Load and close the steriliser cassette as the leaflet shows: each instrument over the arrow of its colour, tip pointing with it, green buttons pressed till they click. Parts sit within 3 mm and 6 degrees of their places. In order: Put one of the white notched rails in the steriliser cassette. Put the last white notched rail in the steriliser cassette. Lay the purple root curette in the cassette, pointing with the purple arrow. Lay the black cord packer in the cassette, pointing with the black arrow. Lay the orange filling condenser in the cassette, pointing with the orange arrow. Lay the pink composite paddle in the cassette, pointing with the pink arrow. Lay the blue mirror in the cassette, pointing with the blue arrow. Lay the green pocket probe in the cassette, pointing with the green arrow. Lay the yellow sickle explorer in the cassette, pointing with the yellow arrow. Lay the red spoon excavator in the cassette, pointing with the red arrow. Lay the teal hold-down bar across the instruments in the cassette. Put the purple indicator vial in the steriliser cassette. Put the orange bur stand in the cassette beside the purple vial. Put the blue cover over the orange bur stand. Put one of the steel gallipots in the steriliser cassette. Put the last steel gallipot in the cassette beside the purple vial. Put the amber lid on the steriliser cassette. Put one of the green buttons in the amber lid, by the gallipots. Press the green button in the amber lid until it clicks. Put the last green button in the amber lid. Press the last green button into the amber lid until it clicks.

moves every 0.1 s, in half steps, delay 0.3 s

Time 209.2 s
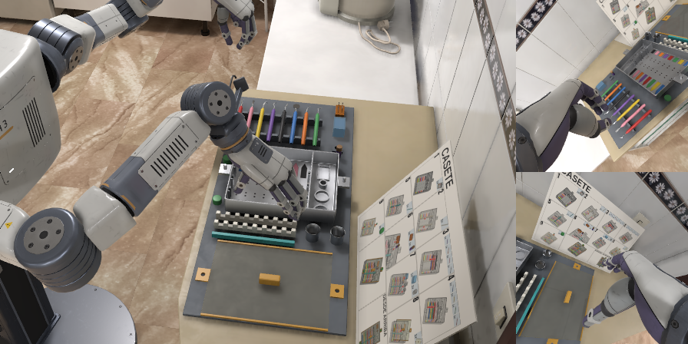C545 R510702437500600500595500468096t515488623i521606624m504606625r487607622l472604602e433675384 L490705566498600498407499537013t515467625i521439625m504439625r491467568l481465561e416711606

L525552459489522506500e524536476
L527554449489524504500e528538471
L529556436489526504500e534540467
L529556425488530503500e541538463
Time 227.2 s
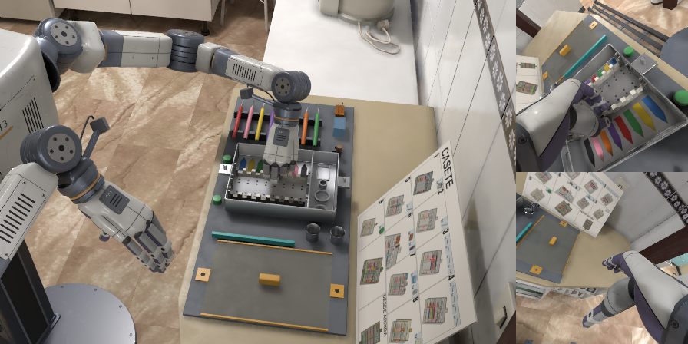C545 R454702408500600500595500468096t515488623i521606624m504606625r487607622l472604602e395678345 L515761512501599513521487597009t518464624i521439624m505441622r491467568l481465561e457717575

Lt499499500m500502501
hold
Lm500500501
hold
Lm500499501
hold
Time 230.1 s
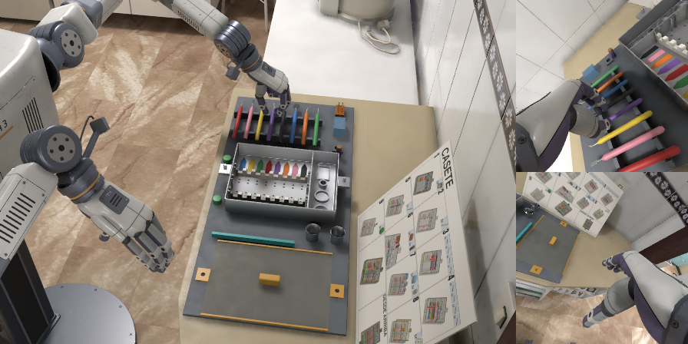C545 R454702408500600500595500468096t515488623i521606624m504606625r487607622l472604602e395678345 L514753562500600500401500514013t515468625i521440624m504439625r491467568l481465561e423679608

L503538499i494498501m502520458
L502544501i495499501m502513452
L502532501
L500518500m500497489
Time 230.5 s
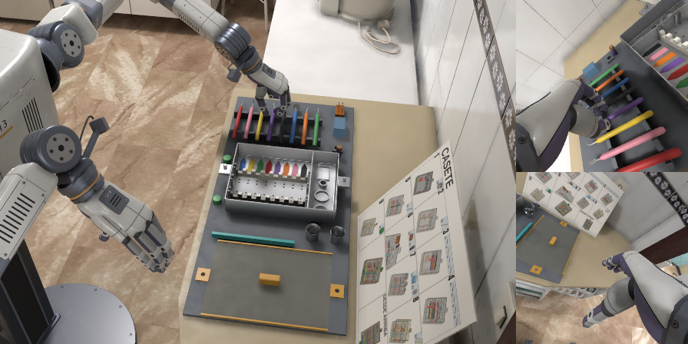C545 R454702408500600500595500468096t515488623i521606624m504606625r487607622l472604602e395678345 L514756562500600500401500512009t515468625i519438625m504448617r490463566l479463560e424680608

Lm500500498
hold
L500500500
Lm500500499
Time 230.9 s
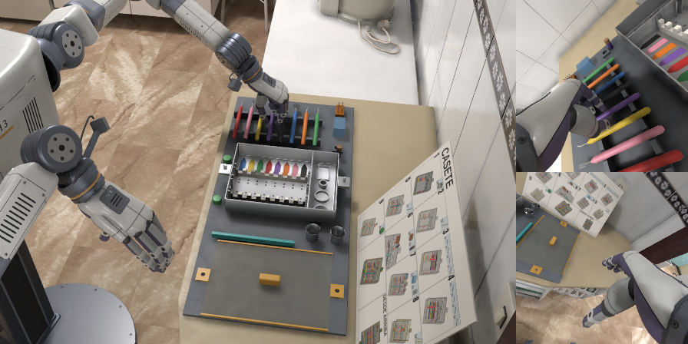C545 R454702408500600500595500468096t515488623i521606624m504606625r487607622l472604602e395678345 L514761562500600500401500512005t515468625i516438626m506456575r490460566l478461560e425683607

Lt500495500i501506500
hold
Lt500495500i501507500
Lt500498499i500503499
Lt500494498i501507497m500500499r500499499l501499499
Lt501489496i502511495m500500497r500500497l501499497
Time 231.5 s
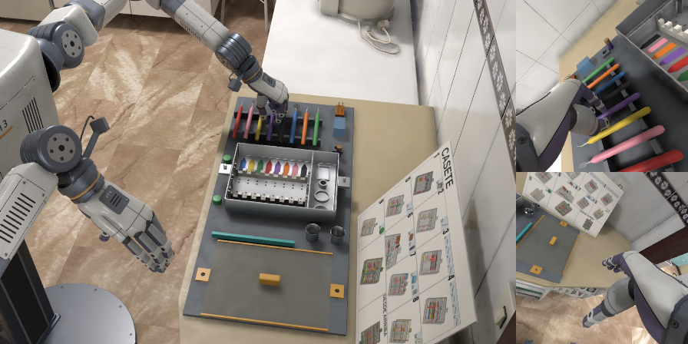C545 R454702408500600500595500468096t515488623i521606624m504606625r487607622l472604602e395678345 L514761562500600500401500512001t515465625i516442626m506456574r490460566l478461560e425683607

L499486497t501487496i502512496
L501460494t501488496m500500497r500500497l501500497
L501440474m500500497r500500497
L500442441500498500500m500500497l501500498
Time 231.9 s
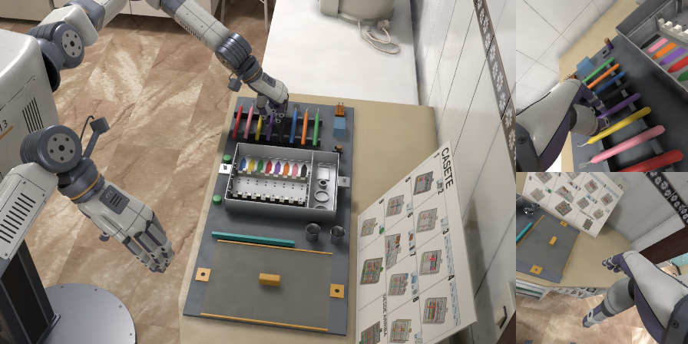C545 R454702408500600500595500468096t515488623i521606624m504606625r487607622l472604602e395678345 L514761562500600500401500512000t515464624i516444625m506456573r490460565l479461558e425683607

L501458410m500500497r500500497l500500498
L503478396500498500500
L503492392500498500500m500500497r500499497l500500498e555590466
L504496390500496500500e563590454
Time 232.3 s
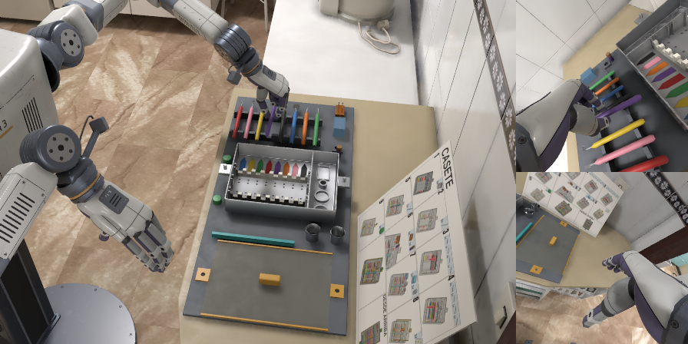C545 R454702408500600500595500468096t515488623i521606624m504606625r487607622l472604602e395678345 L514751554500600500401500511000t515463624i516443626m506456569r490460561l479460555e425683607

L503496387m500500497r500499498l500499498e568586441
L503498387500498500500
L500504393500498500500m500499498r500499499l500499499
L502514404
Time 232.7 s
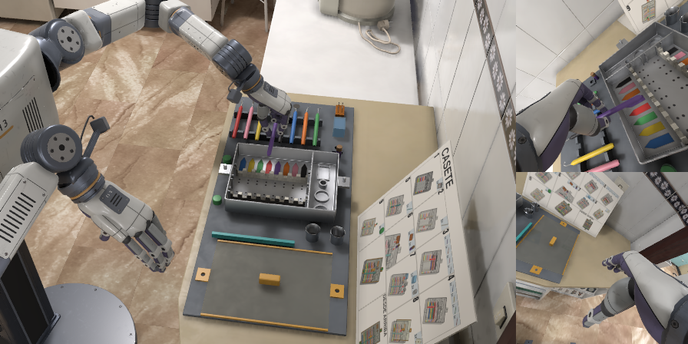C545 R454702408500600500595500468096t515488623i521606624m504606625r487607622l472604602e395678345 L515749533500600500400500509000t515463624i516443626m506456566r490460558l479460553e435700601

L500524421500498500500
L501526439m500500499r500499499l500499499
L501522463500498500500
L500510485
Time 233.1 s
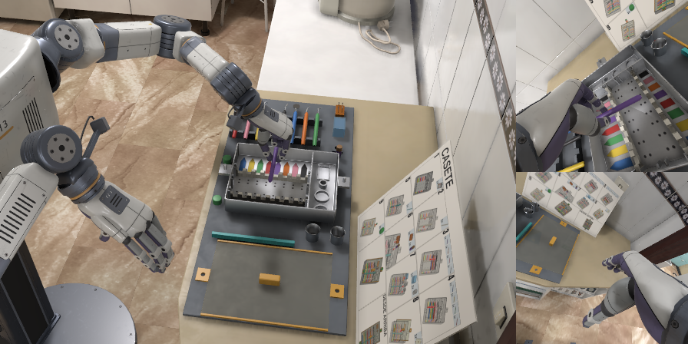C545 R454702408500600500595500468096t515488623i521606624m504606625r487607622l472604602e395678345 L515750512500600500400500508000t515463624i516443626m506455563r490459557l478459552e448715587

hold
hold
L500500500
L500504500
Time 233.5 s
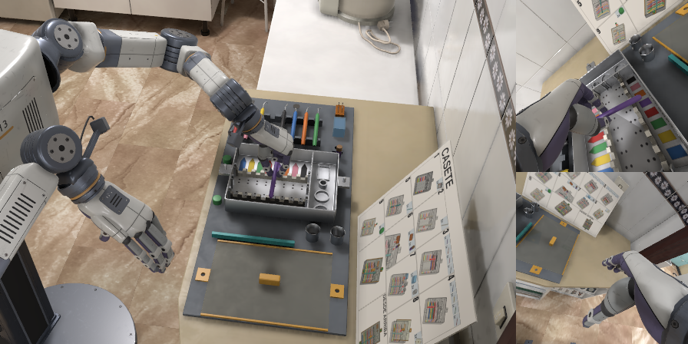C545 R454702408500600500595500468096t515488623i521606624m504606625r487607622l472604602e395678345 L515754505500600500400500507000t515463624i516443626m506455563r490458556l478458551e452720580

L502518501500498500500
L502532501500496500500
L502534501t503489496r499499500
L501526503
L500514500
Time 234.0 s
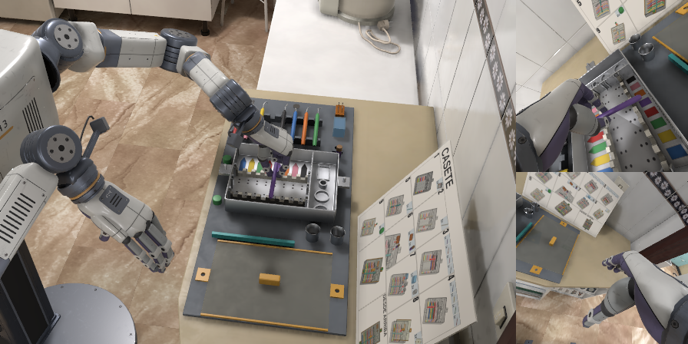C545 R454702408500600500595500468096t515488623i521606624m504606625r487607622l472604602e395678345 L515755505500600500400500507000t515463624i516443626m506455563r490458556l478458551e451721580

L500506500
hold
hold
hold
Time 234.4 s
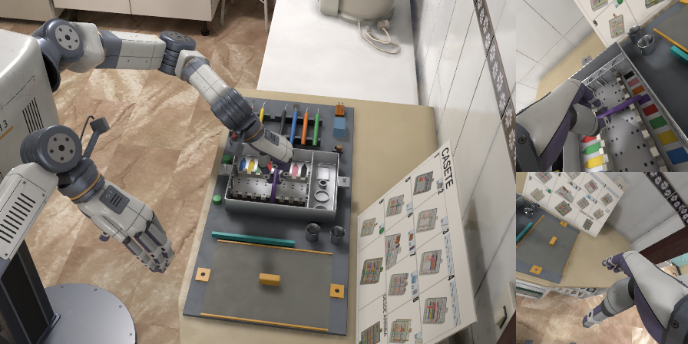C545 R454702408500600500595500468096t515488623i521606624m504606625r487607622l472604602e395678345 L516760506500600500400500505000t516463624i516443626m506455563r490457556l478458551e450723580

Lt501495499i501506498
Lt499500500i500501500
Lt500502500i500498500
Lt500504500i499496500
hold
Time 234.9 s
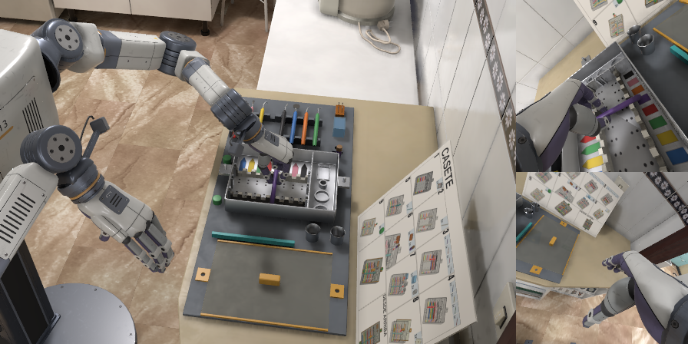C545 R454702408500600500595500468096t515488623i521606624m504606625r487607622l472604602e395678345 L516760506500600500400500506000t516463624i517443626m506455563r490457556l478458551e450723580

Lt501502500i500498500
Lt500499500i500498500m500501505r500502504l501502504
Lt500499500m500501504r500501504l500501503
Lt499500500i499500499m500501507r500502507l501502506
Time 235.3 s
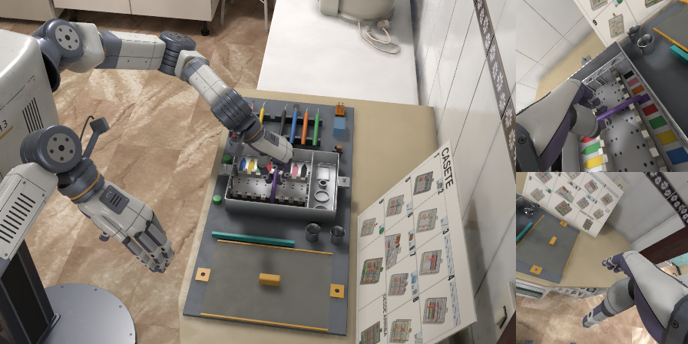C545 R454702408500600500595500468096t515488623i521606624m504606625r487607622l472604602e395678345 L516760506500600500400500505005t515467624i516440626m506455563r490457556l478458551e450723580

Ll500501503
Lm500499504r500501505l500500503
Lm500500502r500500502l500500502
Lm500500502r500500502
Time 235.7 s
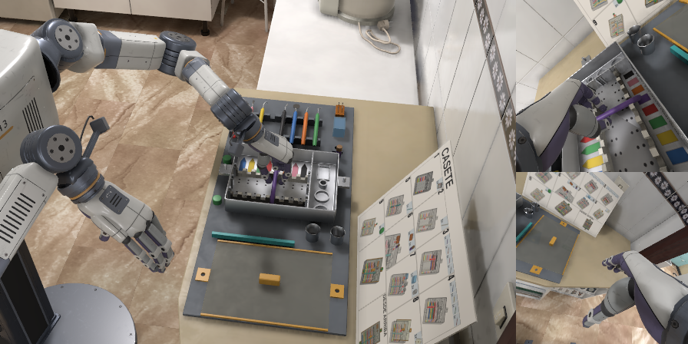C545 R454702408500600500595500468096t515488623i521606624m504606625r487607622l472604602e395678345 L516760506500600500400500505005t515467624i516438626m506456567r490459561l478460555e450723580

L500496500m500500502
L500472504501500498500m500500502l501500501
L499448513500500496500m500500502l501500501
L498440543498500484500
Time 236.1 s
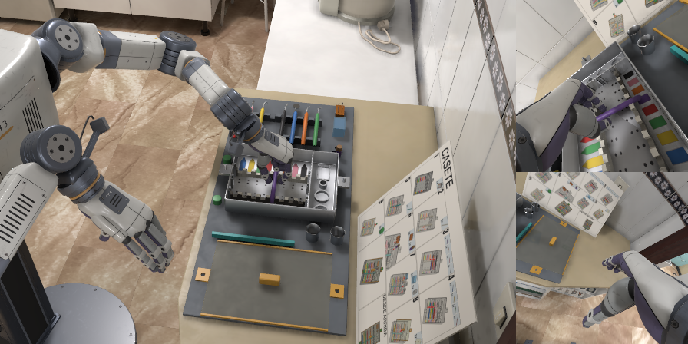C545 R454702408500600500595500468096t515488623i521606624m504606625r487607622l472604602e395678345 L516760506500600500400500505005t515467624i515439625m506456572r490460565l478461558e450723580

L496450577497502472500e445440583
L495470603496502465500e417418605
L494486611497504463500e408396601
L495496614497504463500e409376586
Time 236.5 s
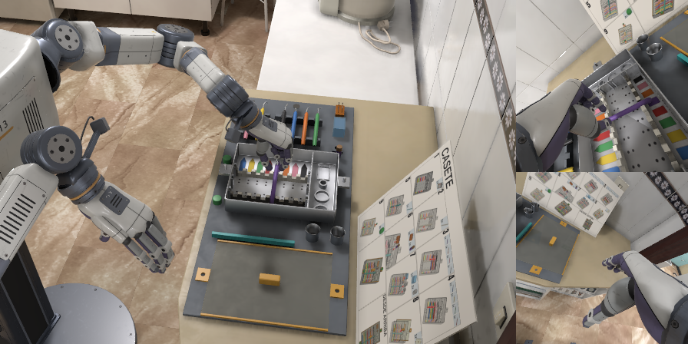C545 R454702408500600500595500468096t515488623i521606624m504606625r487607622l472604602e394678345 L516751511507600500400507505005t515467624i515439625m507456574r490460566l479461559e449719583

L496498610497504463500
L496500606497504463500
L494504605496504465500
L495518599497504468500
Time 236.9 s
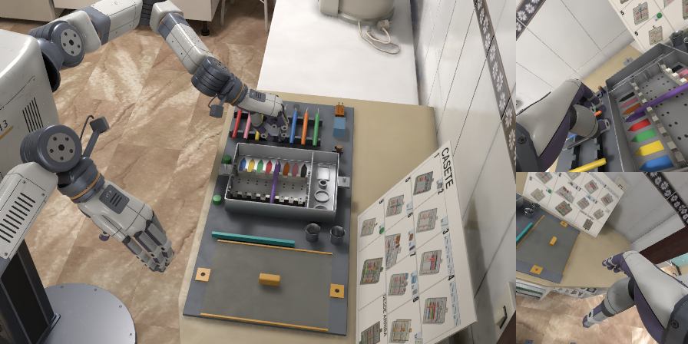C545 R454702409500600500595500468096t515488623i521606624m504606625r487607622l472604602e395679345 L516748533532595497406532507005t515467624i515439625m507456574r490460566l479461559e432699603

L497530589496504470500
L498536567496504474500
L499534546497502481500
L498524523499502488500
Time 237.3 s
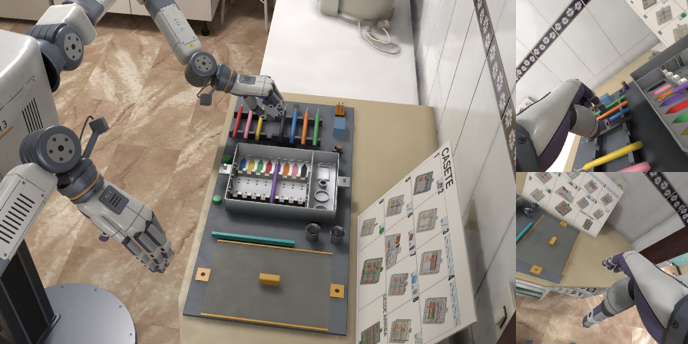C545 R454702408500600500595500468096t515488623i521606624m504606625r487607622l472604602e394678345 L515750553553585495416553509005t515467624i515439625m507456574r490460566l479461559e423676608

hold
hold
hold
hold
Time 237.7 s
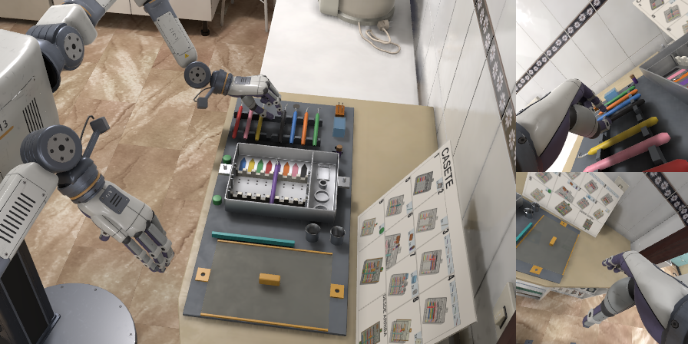C545 R454702408500600500595500468096t515488623i521606624m504606625r487607622l472604602e395678345 L515755562562578492423563510005t515467624i515439625m507456574r490460566l479461559e422677608

L514516498
L527530494
L530534496
L523526497
hold
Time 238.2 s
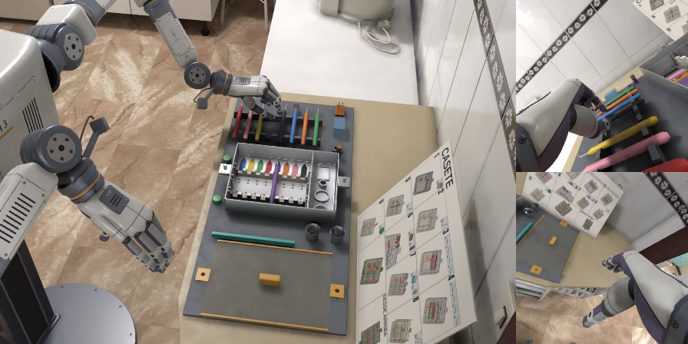C545 R454702408500600500595500468096t515488623i521606624m504606625r487607622l472604602e395678345 L516756562563578492423563510005t515467624i515439625m507456574r490460566l479461559e422678608

L503504499
hold
hold
hold
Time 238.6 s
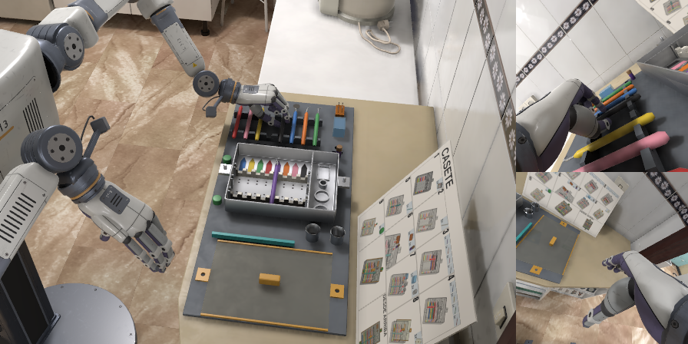C545 R454702408500600500595500468096t515488623i521606624m504606625r487607622l472604602e395678345 L521761561562578492423563510005t515467624i515439625m507456574r490460566l479461559e424685607

Lt500495500i500504500
hold
Lt500495500i500504500
Lt500501500i500504500
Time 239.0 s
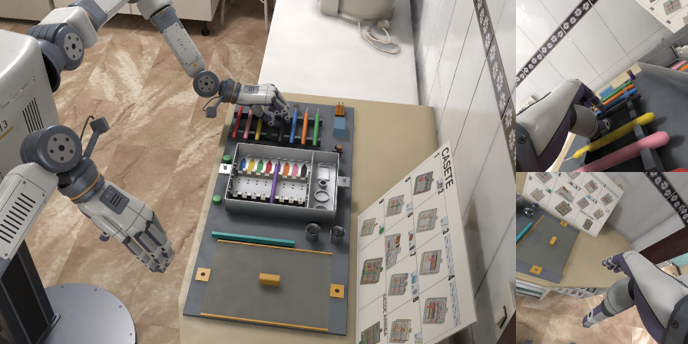C545 R454702408500600500595500468096t515488623i521606624m504606625r487607622l472604602e395678345 L521761561562578492423563510005t515467624i515439625m507456574r490460566l479461559e425686607

Lt500497499i500501499
Lt501492498i501505498m500500499r500500499l500500499
Lt501487496i501508497m500500497r500500497l500500497
Lt502487496i502510497
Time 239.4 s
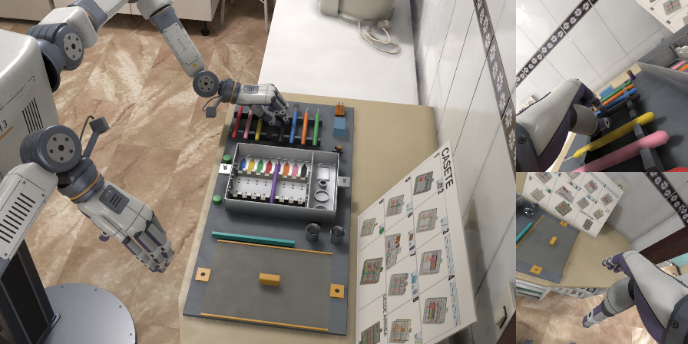C545 R454702408500600500595500468096t515488623i521606624m504606625r487607622l472604602e395678345 L521761561562578492423563510001t515466625i516443626m507456574r490460566l479461559e425686607

L501484498t501488496m500500497r500500497l501499497
L501458494m500500497r500500497l501499498
L506440472500498500500i501511496m500500497l501499498
L510440439m500500497r500500497l500500498
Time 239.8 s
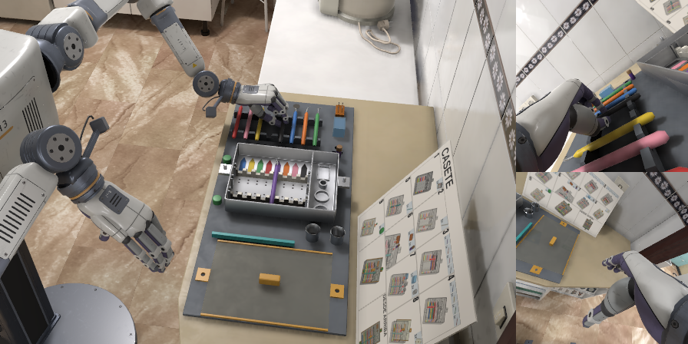C545 R454702408500600500595500468096t515488623i521606624m504606625r487607622l472604602e395678345 L521761561562578492423563510000t515463624i516443625m507456571r490460563l478461556e425686607

L514456410498498499500
L519478395t502490497m500500497r500499497l500500498
L521494389497498501500
L520498386m500500497r500499498l500499498
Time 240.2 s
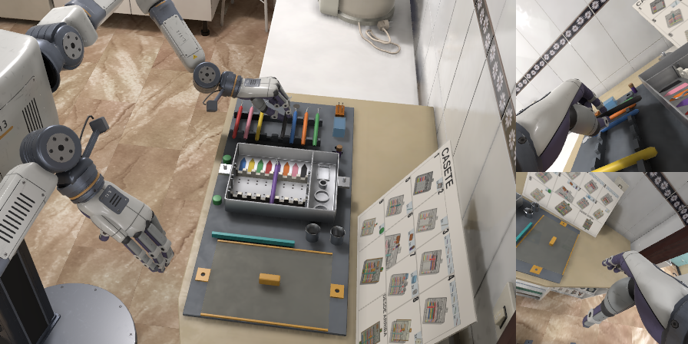C545 R454702408500600500595500468096t515488623i521606624m504606625r487607622l472604602e395678345 L522750553563578493423563509000t514463624i516443625m507456568r490460560l479460554e424682608

L520496388498498499500e552598453
L518496387m500499498r500499499l500499499e557592442
L518504392498498499500e556588433
L518516403e549580430
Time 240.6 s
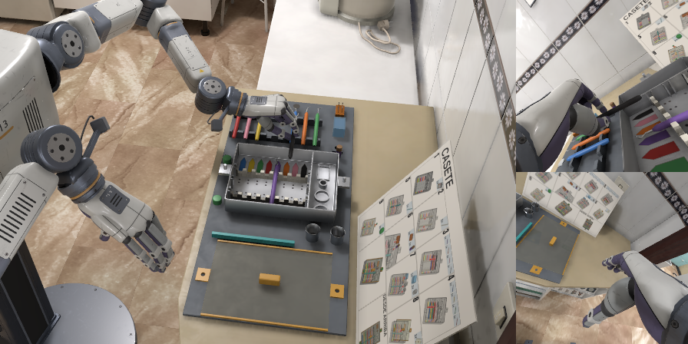C545 R454702408500600500595500468096t515488623i521606624m504606625r487607622l472604602e395678345 L526749531562578492422563507000t514463624i516443625m507456565r490459557l478459552e431700603

L515522417498498499500m500500499r500499499e540566435
L510524439
L506520463500498500500
L501510483
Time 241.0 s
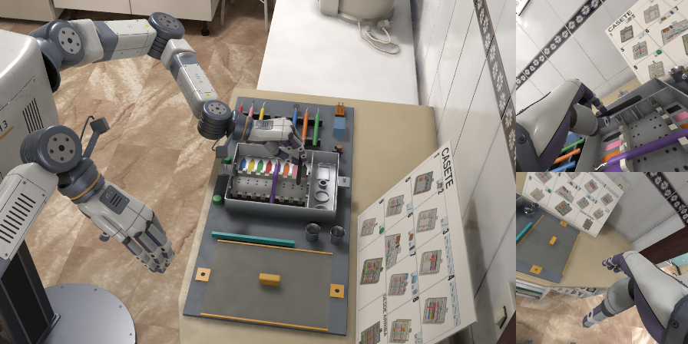C545 R454702408500600500595500468096t515488623i521606624m504606625r487607622l472604602e395678345 L530750510563578492422563505000t514463624i516443625m507455563r490458557l478458551e441717591

hold
L499500502
hold
hold
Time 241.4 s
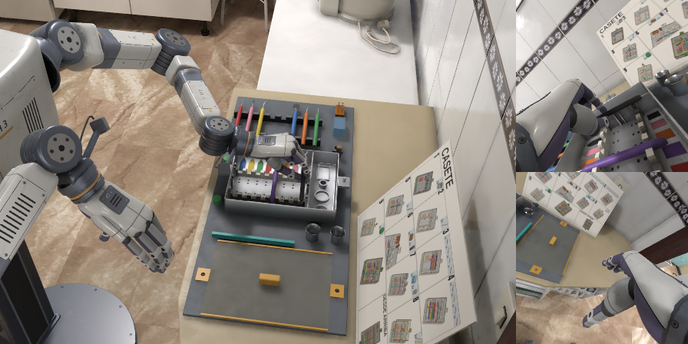C545 R454702408500600500595500468096t515488623i521606624m504606625r487607622l472604602e395678345 L531753503563578493422563504000t514463624i516443625m507455563r490458556l478458551e445724583

hold
L500518500497500501500
L499536502496500500500
L499540502
R500500500 L500528500
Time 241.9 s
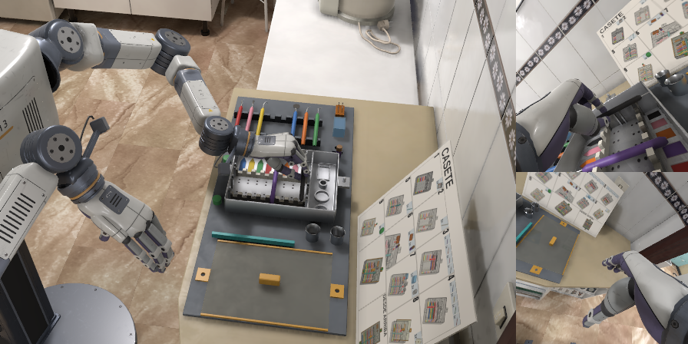C545 R454702408500600500595500468096t515488623i521606624m504606625r487607622l472604602e395678345 L531753504563578493422563504000t514463624i516443625m507455563r490458556l478458551e445724583

L500514500
hold
hold
Lt502492498i501508497
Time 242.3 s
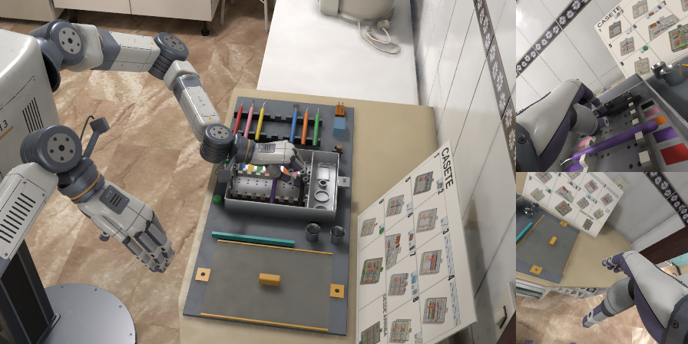C545 R454702408500600500595500468096t515488623i521606624m504606625r487607622l472604602e395678345 L531760504563577491422563503000t514463624i516443625m507455563r490458556l478458551e444727583

Lt501497499i501503499
Lt500501500i500499500
Lt500503500i500497500
Li499497500
hold
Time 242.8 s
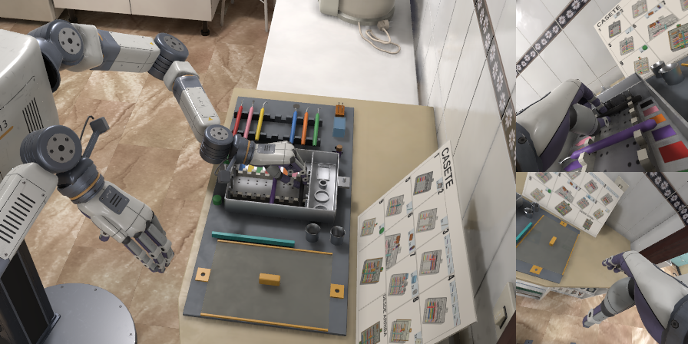C545 R454702408500600500595500468096t515488623i521606624m504606625r487607622l472604602e394678345 L531760504563577491422563503000t515464624i516443625m507455563r490458556l478458551e444727583

Lt500501500m500500502r500501502l500501501
hold
Ll500500501
hold
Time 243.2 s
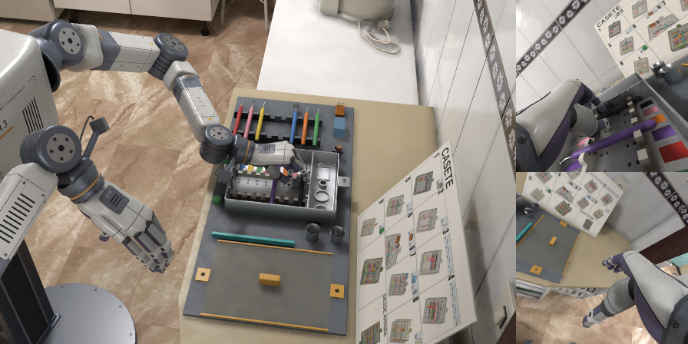C545 R454702408500600500595500468096t515488623i521606624m504606625r487607622l472604602e394678345 L531760504563577491422563503004t514466624i516440625m507455563r490458556l478458551e444727583

Lm500501501
Li500498500
hold
L500502500
L491488500499502502500
L479462502
L481444522501500512500m500500502r500500502l500500501
L497444556505500524500m500502504r500501504l501502505
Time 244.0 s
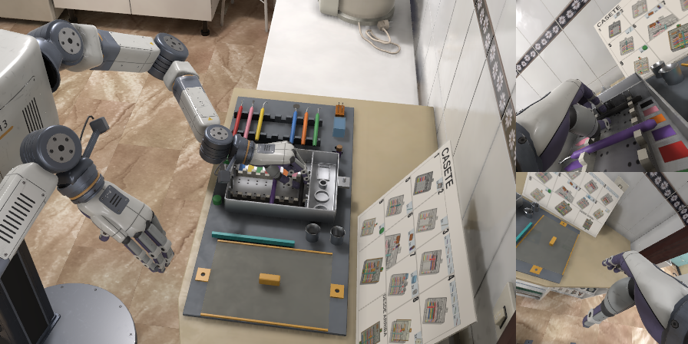C545 R454702408500600500595500468096t515488623i521606624m504606625r487607622l472604602e394678345 L531760504563577491422563503004t514467624i516440625m507456565r490459558l478459552e444727583

L513456587506502531500t501501500m500502504
L521476604506504536500i500501500m500502504r500500504l500500503
L524488612506504536500m499500502r500499503l500500502
L525492614506504536500m499500502r500500502l501501502
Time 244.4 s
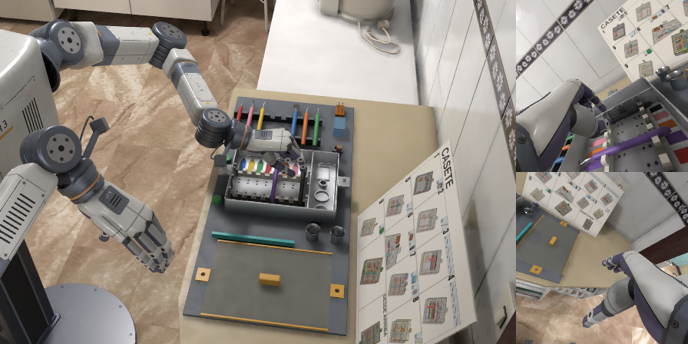C545 R454702408500600500595500468096t515488623i521606624m504606625r487607622l472604602e394678345 L528752509556582492418557504004t514467624i516438625m507457567r490459560l478459554e443720588

L523494614506502536500m500499502r500500502l501501502
L523494614506502536500
L523500609506504536500m500499502r500501501l500500501
L523512600505504533500r500501501
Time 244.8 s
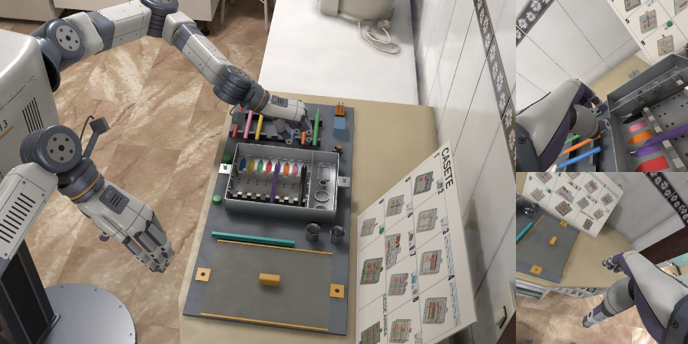C545 R454702408500600500595500468096t515488623i521606624m504606625r487607622l472604602e394678345 L532749530535594495407535509004t515468624i516439625m506458571r490459564l478461558e438703599

L518522583505502528500
L513526563505502522500m500499501
L508522536502502514500
L503512517e506500496
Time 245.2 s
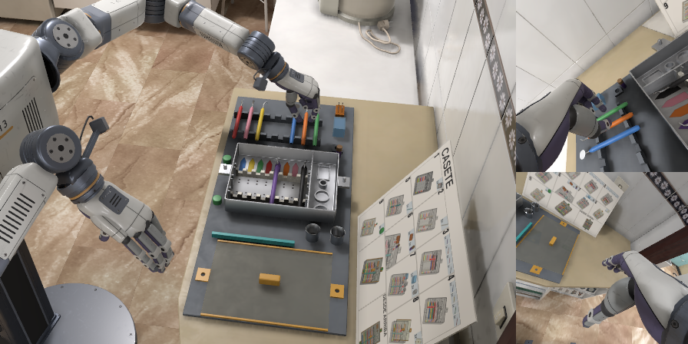C545 R454702408500600500595500468096t515488623i521606624m504606625r487607622l472604602e394678345 L535749552512599498401512511005t515468624i516439625m506457573r490460566l479461559e436696601

Le503496499
hold
hold
L500520500502500501500
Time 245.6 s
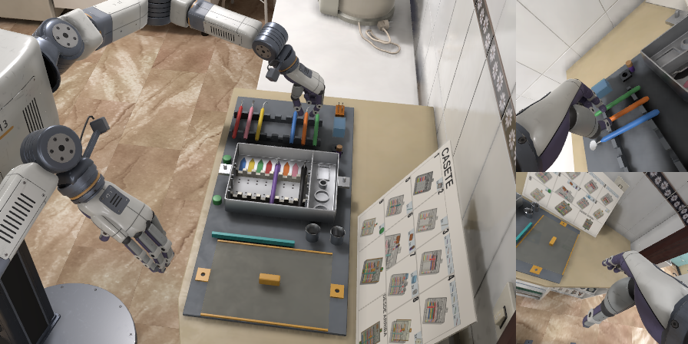C545 R454702408500600500595500468096t515488623i521606624m504606625r487607622l472604602e394678345 L537753561500600499401500513005t515468624i516439625m506457574r490460566l479461560e438697600

L498540499
L498546499
L498534499
L500516500
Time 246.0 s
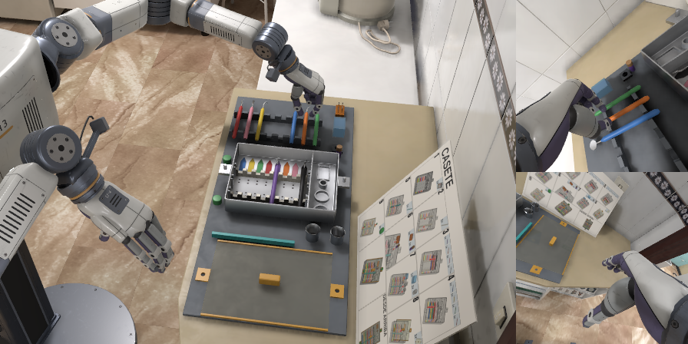C545 R454702408500600500595500468096t515488623i521606624m504606625r487607622l472604602e394678345 L537754562500600500401500512005t515468624i516439625m506457574r490460566l479461560e438697600

hold
L500500500
hold
hold
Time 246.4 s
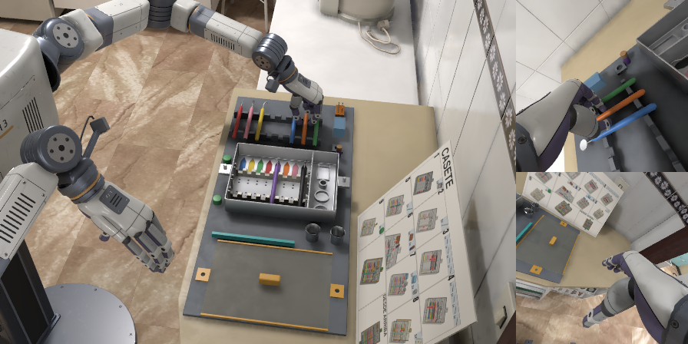C545 R454702408500600500595500468096t515488623i521606624m504606625r487607622l472604602e394678345 L537761562500600500401500513005t515468624i516439625m506457574r490460566l479461560e438699599

Lt500495500i500504500
hold
Lt500495500i501504500
Lt500499500i500501500
Lt500495498i501505498m500500499r500500499l500500499
Lt500491497i501509497m500500497r500500497l500500498
